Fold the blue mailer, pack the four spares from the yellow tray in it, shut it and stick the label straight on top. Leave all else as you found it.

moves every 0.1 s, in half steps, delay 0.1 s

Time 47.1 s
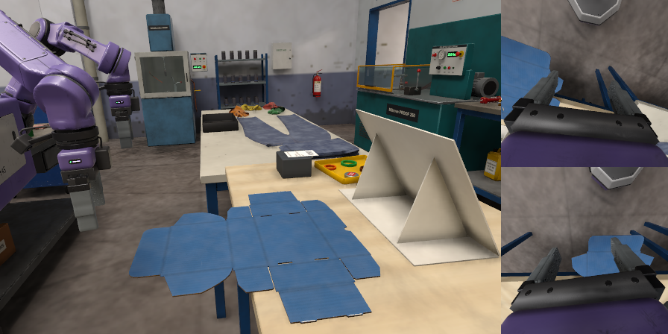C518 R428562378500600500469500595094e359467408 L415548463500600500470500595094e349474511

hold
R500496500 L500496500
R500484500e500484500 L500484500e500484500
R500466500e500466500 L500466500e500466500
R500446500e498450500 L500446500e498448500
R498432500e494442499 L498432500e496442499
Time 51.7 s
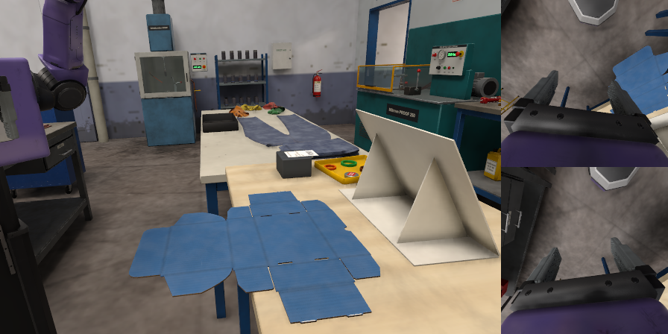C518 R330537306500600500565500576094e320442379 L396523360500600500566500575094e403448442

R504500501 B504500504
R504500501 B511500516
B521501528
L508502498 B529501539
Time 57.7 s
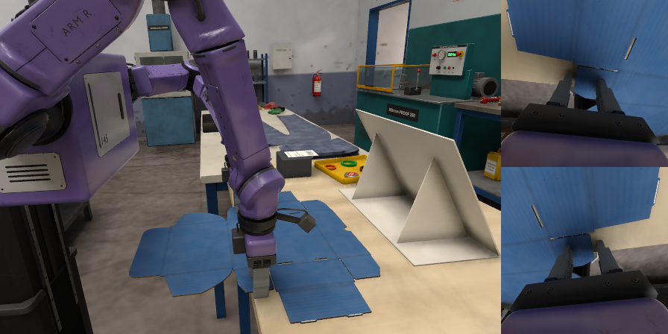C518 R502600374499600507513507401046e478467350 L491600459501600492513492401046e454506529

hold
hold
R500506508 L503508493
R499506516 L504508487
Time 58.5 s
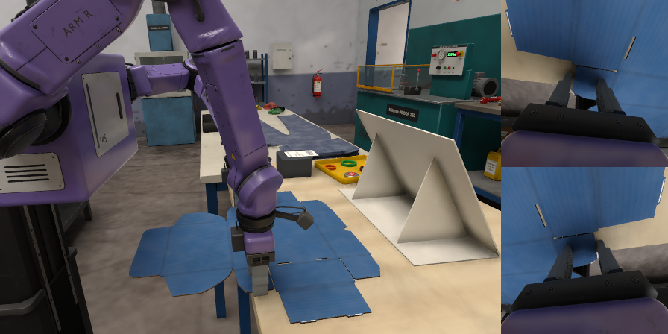C518 R502600377499600506514506401046e478467354 L491600458501600495513495401047e457506527

R502490508 L504490481
R502476510 L504478481
R499462515e482472489 L504464479
R496452521e478468490 L502452477
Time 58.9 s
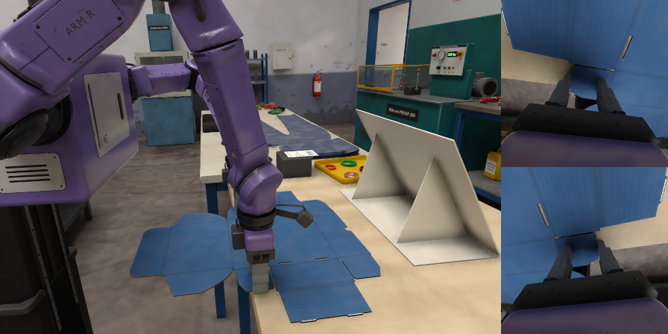C518 R502598377499600506513506401048e477465353 L492599457501600495513495401048e457505527

R494448532506500501500e476466491 L500446471
R494446540e475468487 L502444461492498500500
R491450549511500502500e478472482 L506446450490500500500
R491454559515500503500e483478475 L508450439485500499500
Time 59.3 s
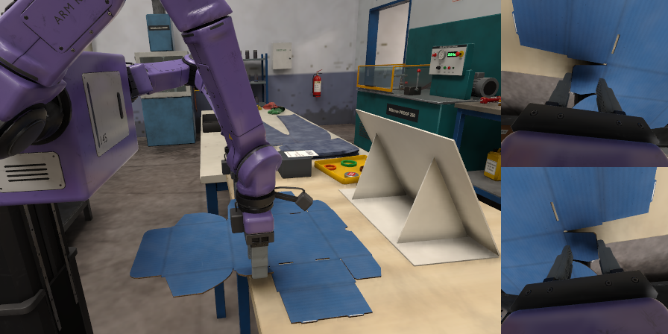C518 R502590380499600506514506401047e472459353 L492590455501600494513494401048e457500526

R491462567521500504500e491490467 L508460431479500498500
R488472574527500505500 L509470425473500497500
R489486578534500505500 L511484422467500497500
R489498578538500507500 L510500420462500495500e501532506
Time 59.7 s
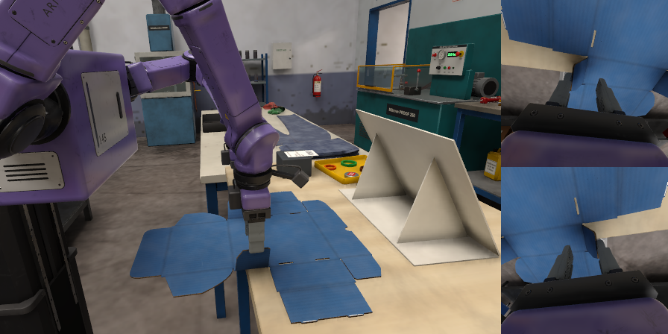C518 R501582389498599514514514402046e470457348 L493582445502599486513486402046e459498524

R490518573538502507500 L511520424460500496500
R493536565536502507500 L511540433463500497500
R494556552526502505500 L508560447473498497500
R495572538 L507576462
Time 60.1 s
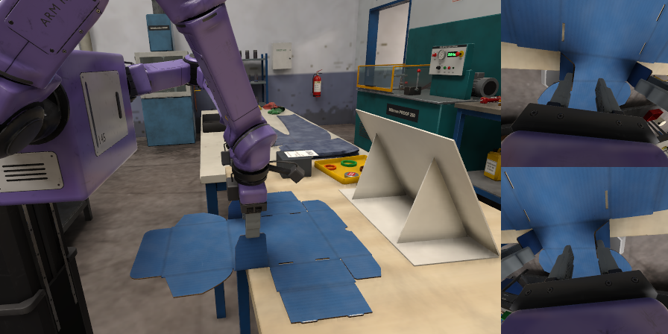C518 R499583400496595532513533406046e477465341 L494583434504595468512467406046e460505523

R500564531504500501500 L508564470496498499500
R496558519496500499500 L502556479504500499500
R494540509 L498540488
R500518500 L500516500506500501500e510508490
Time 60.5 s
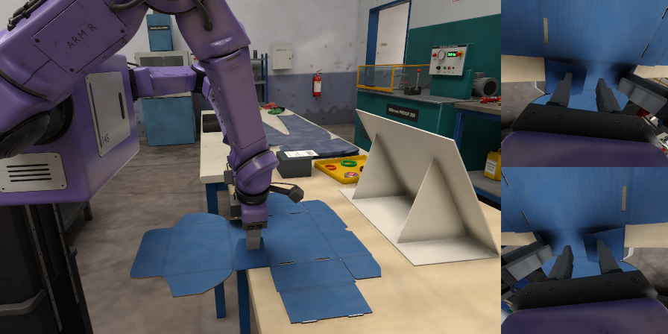C518 R499594405495594535513535407046e481471347 L496594429505594465513465407046e465509519

R523470481490500500500e498502502 L517468525511500502500e495482505
R551430459483500497500e464446493 L539428553517500503500e485458515
R589424435479500496500e465450489 L568424586521500504500e479452518
R612446416477500497500e482476489 L585448609523500503500e481466516
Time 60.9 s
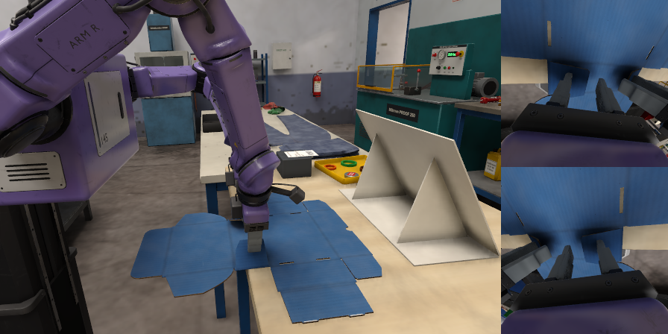C518 R503589402496596529513530405046e478466346 L499589433504596471513471405046e463505520

R621482400479500498500 L588482631521500504500e479486518
R619506382479500498500 L580506645521500504500e473498526
R599526364481500498500 L556526656519500502500e462506534
R576536352483500497500 L531536663517500503500e453514540
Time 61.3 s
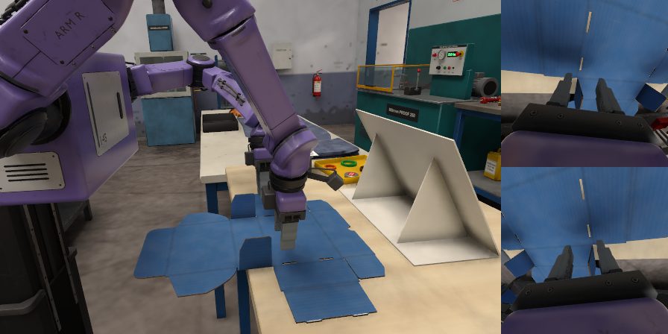C518 R521586386497598518513518403046e479469341 L512586453502598482513482403046e459503524

R555544346483500497500 L511542663515500501500e446516544
R544550352485500497500e516544438 L501550657515500501500e449522539
R531562390e519550453 L501560614
R519568435493500497500e523552471 L501570567
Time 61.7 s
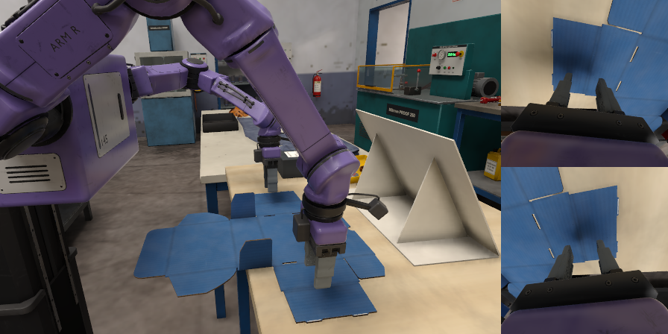C518 R530592363498600510513510401046e482475332 L515592479501599490513490401046e451506531

R509556474 L501554526
R502532491 L502532508
L498510502502500500500
R498506500
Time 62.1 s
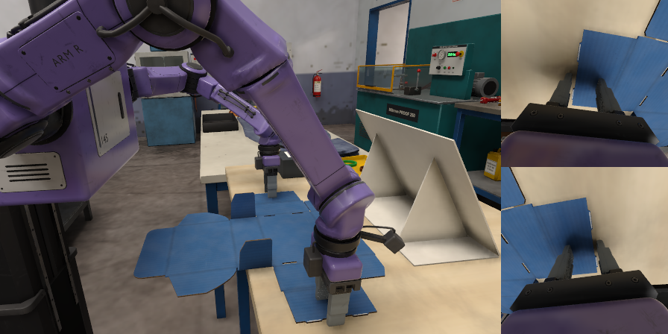C518 R532600357499600508513508401045e484480331 L515600484501600492513492401045e452509531

hold
hold
R508506509 L509508494
R513506516 L518508488
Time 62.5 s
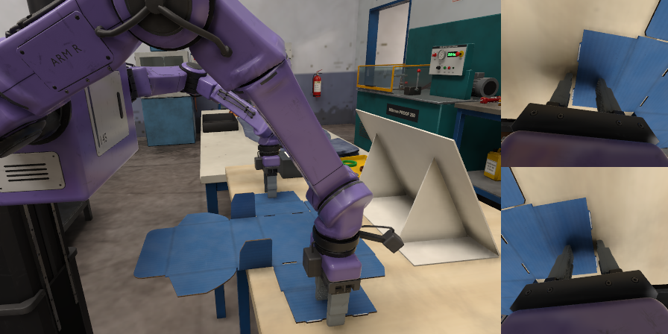C518 R532600357499600507514507401045e484480331 L515600484501600493513493401045e452508530

R515506522 L519508484
R513506524 L520508480
R508504519 L517506482
R505500513 L513502485
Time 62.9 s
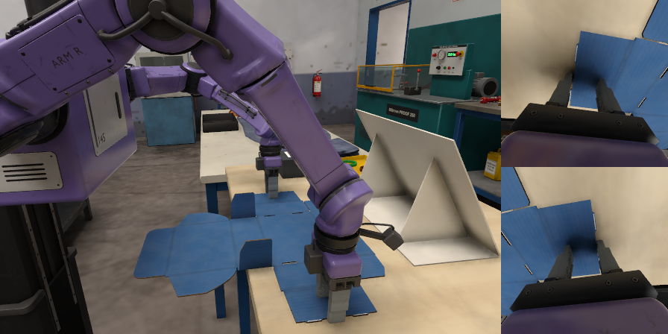C518 R533600359499600507513507401046e485481333 L516600483500600494514494401047e455508528

R505490513 L511492485
R505476513 L509478484
R500462518 L504462481
R495450524 L501448475
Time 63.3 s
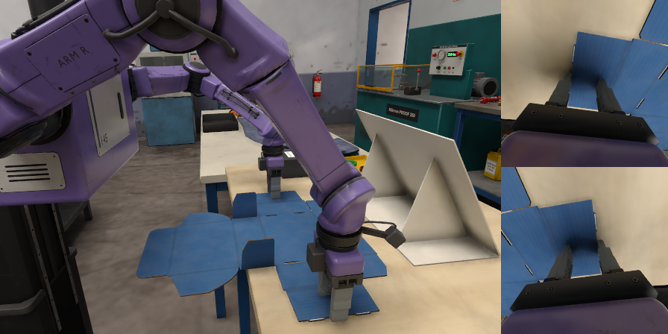C518 R534599359499600506513506401047e484479333 L518599482500600495514495401047e455507528

R491442535506500501500 L501440465
R491438547 L505438452491500498500
R490442561513500504500 L508442437487500498500
R491450567517500503500 L508450431483500497500e505490495
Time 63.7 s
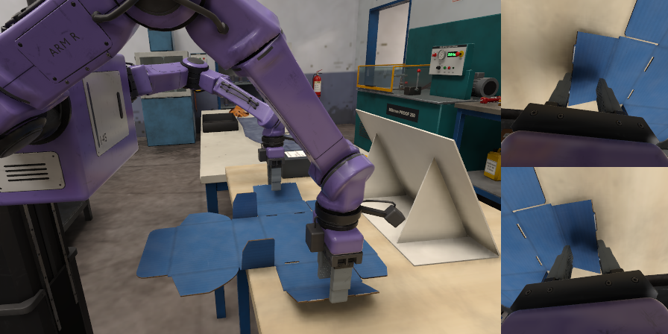C518 R534589362499600506513506401047e481473334 L518589479501600494514494401048e455503528

R493470546513500502500 L505468452485500499500e504500497
R498488511506500501500 L501488485494500501500
R503498477498500500500 L496498521500500502500
R513494465496500501500 L501496536504500501500
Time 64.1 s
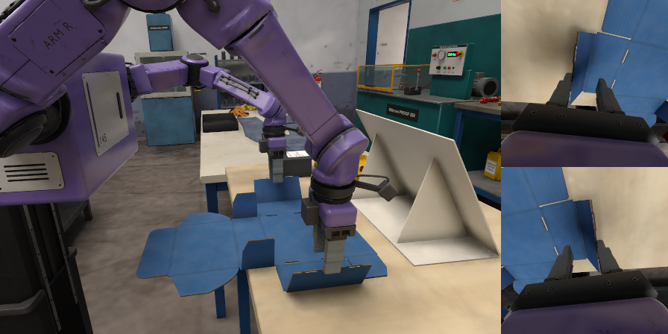C518 R533583368499600510513510401046e480471333 L519583474501600490513490401046e455502528

R552490485 L547490529
R597490515 L598490511
R634500546 L641500492e593512416
R645518562 L656516477e600530398
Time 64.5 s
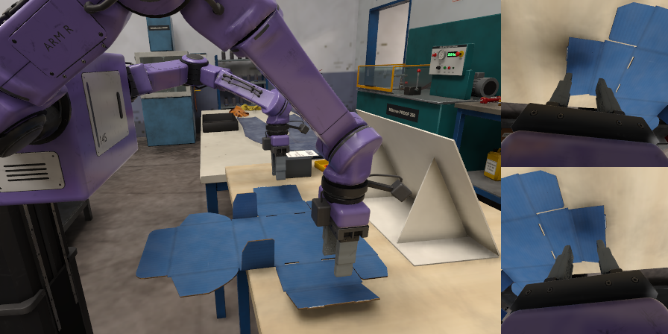C518 R541582366499600508513508401046e484477336 L526582478501600492513492401046e461502522

R610554578500500500500 L627552452
R560586586 L583584434
R519600572 L536600438
R501592547 L512592459
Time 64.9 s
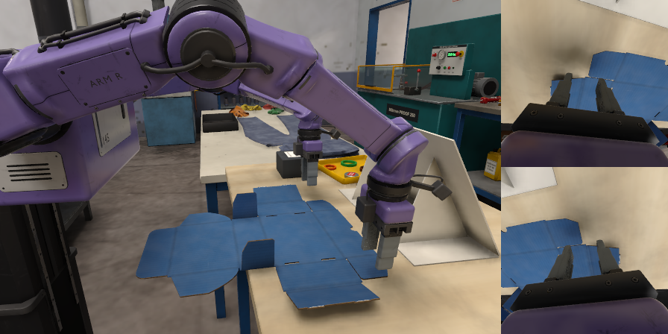C518 R558591378497600508513508401046e491497348 L546590471500600492513492401046e474510506

R498564523 L504564479
hold
R500514502500500498500
R500506502
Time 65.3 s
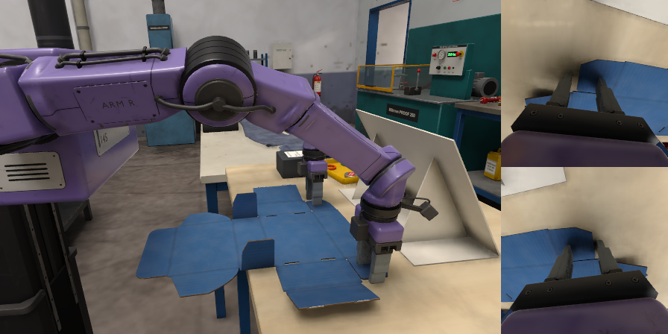C518 R558600382499600508513508401046e492503351 L547600467501600492514492401046e476513503

hold
hold
hold
Re503512483
Re502518469
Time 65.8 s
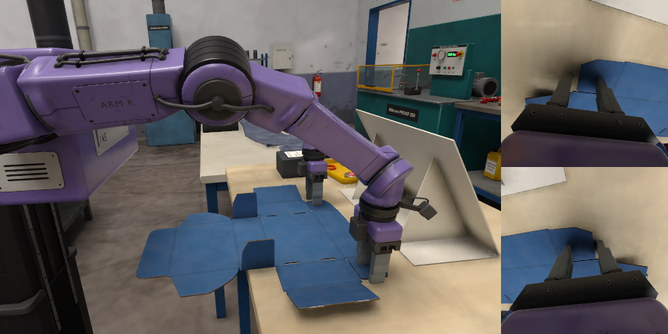C518 R558600382499600507513507401046e492503351 L547600467501600493514493401046e476513503

Re502526459
Re501532455
Re501536457
Re498538460 Le498506502
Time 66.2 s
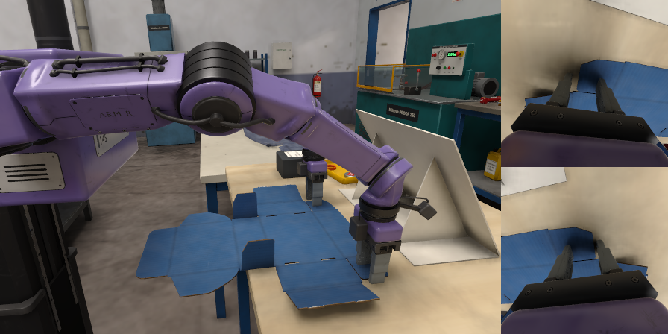C518 R558600382499600507513507401046e492507345 L547600467501600493514493401046e476514503

Re497540464
R503506505 L506508491
R506506511 L511510484
R507506517 L514510477
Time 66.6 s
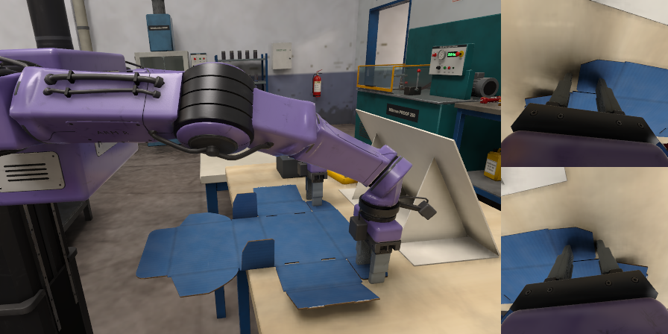C518 R558600382499600507513507401046e492512341 L547600467501600493514493401046e476514502

R506506521 L513510473
R506504517 L512508477
R505502513 L509504482
R504492511 L507494484
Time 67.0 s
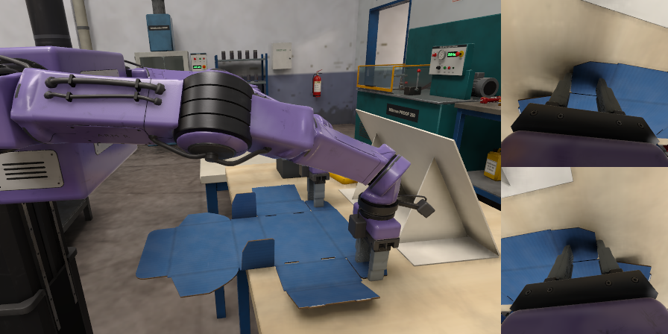C518 R558600384499600507513507401046e492513343 L548600465501600494514494401047e477514500

R502478512 L507480482
R499464516 L504466481e498490509
R494452522 L502454477
R492446530 L500446469
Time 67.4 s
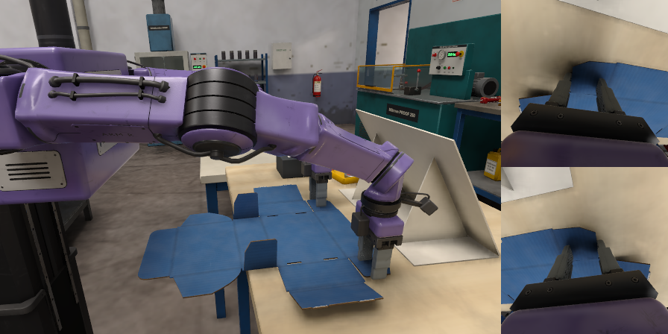C518 R560597384499600506513506401047e492510342 L549597464501600494514494401047e477512500

R491444538506500501500 L502444461494502499500
R491448549509500502500 L504446450490502500500
R491454557513500504500 L507452442485502499500
R489462567519500504500 L509460433481500498500
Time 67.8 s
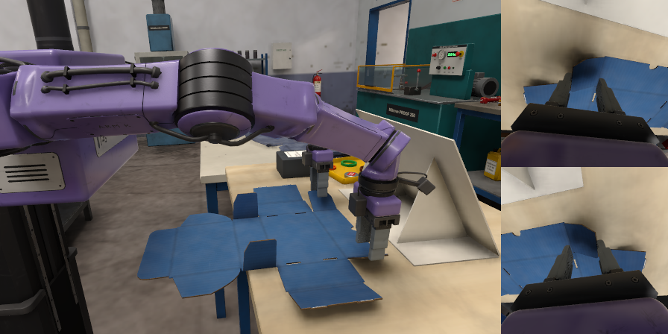C518 R559588388499600507513507401047e492505343 L549588460501600493513492401047e477508500

R488470574525500503500 L509470425477500497500
R490482580531500504500 L510484420471500496500
R489498578536500505500 L510498420465502497500
R490518573536500507500 L509518425463502497500
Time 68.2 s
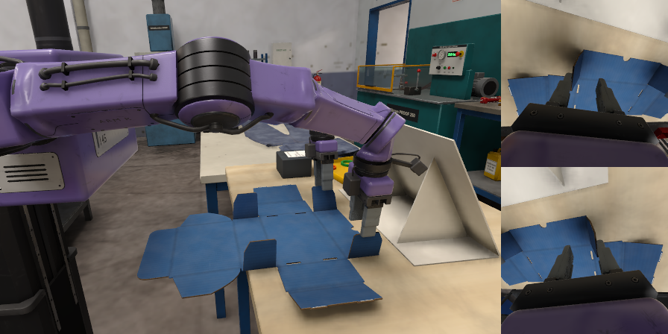C518 R557581399498598519513519403046e492504344 L551581449503598482513481403046e478507498

R491536567536500507500 L508538431463500497500e502552498
R493556556526500505500 L505560444473500497500
R496572542 L504576460
R500568533504500501500 L506568470496500499500
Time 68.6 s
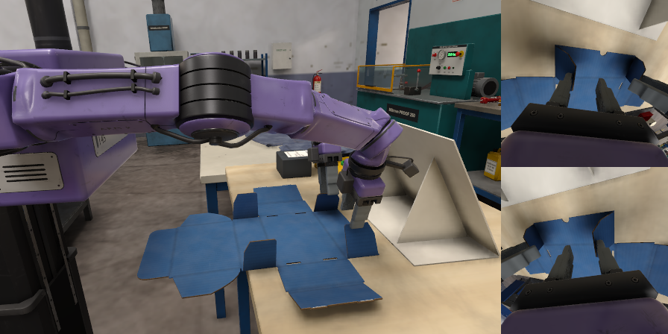C518 R555586409495593535512536407046e492511345 L552586439504593465512465407046e478515497

R498560521496500499500 L502560479504500499500
R494544509 L498542488506500501500
R495520503493500497500
R495472487487500496500 L501490506509498494500
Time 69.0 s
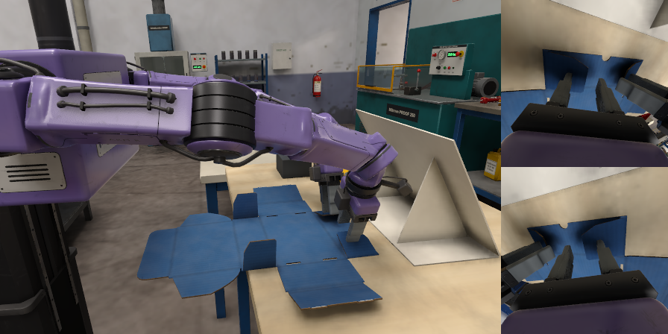C518 R555595413495594534512535407046e492516350 L552595436504594466512465407046e480518492

R488424472476500493500e504426469 L501462516516494487500
R467404460467502480500 L507444525520492480500
R440410457463504467500 L509442527522494477500
R415430454464506454500 L518450527524494479500
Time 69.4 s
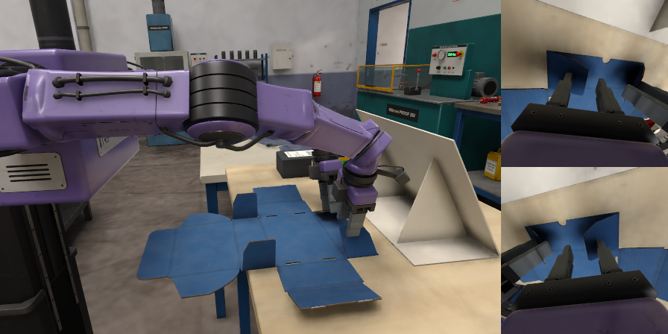C518 R553585409501597522513522403046e491501343 L553590438512596473513472405046e479511496

R396446450469508445500e451332459 L526464527526496478500e500464498
R384462442478506441500 L537476531530496478500
R375478437489504437500e425348495 L543486532532496475500
R370496432499502437500e437390490 L546492536532496475500
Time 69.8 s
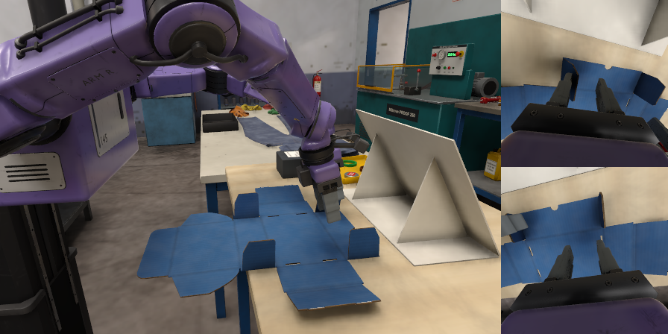C518 R538577401531595505513501401046e483475338 L557584443524596488512484402046e479505495

R366510433505500436500e463446479 L542498536530496478500
R374530444509498441500e500506482 L537510542525498481500
R390560463511498453500e535558501 L528526547
R414582481509498465500e556590523 L521538553
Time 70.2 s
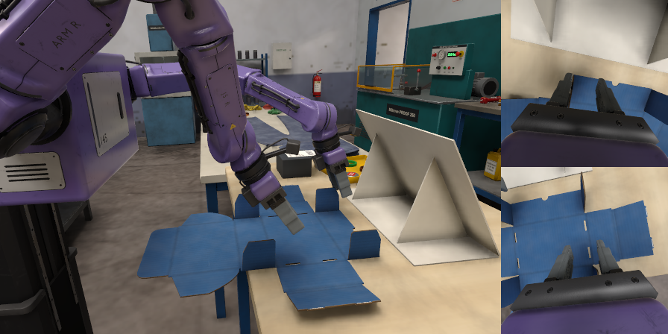C518 R518578390561579506512498401046e480470336 L564584448536593503513498401046e480504492

R438588494506500478500e556600534 L512540551
R460572502504500487500e543584530 L506532538
R476544501e523552522 L500518520
hold
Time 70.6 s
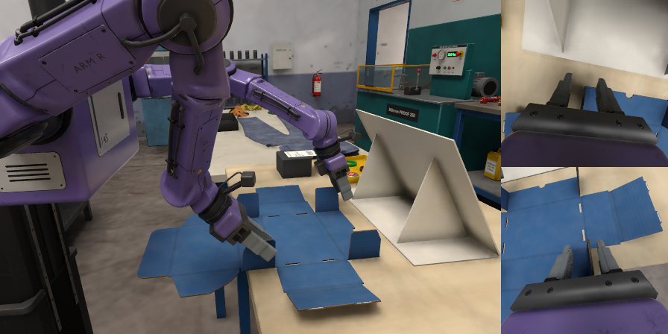C518 R508591389571570509513500401046e487484340 L566590456537593504513500401046e480507494

R495506497
hold
hold
hold
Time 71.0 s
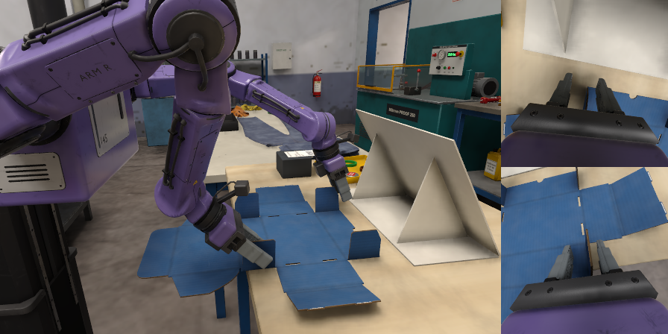C518 R507593389571570509513500401046e487485341 L566590456537593505513500401046e479507494

hold
R500500500500500500493 L500500500500500500493
hold
R500500500500500500493 L500500500500500500493
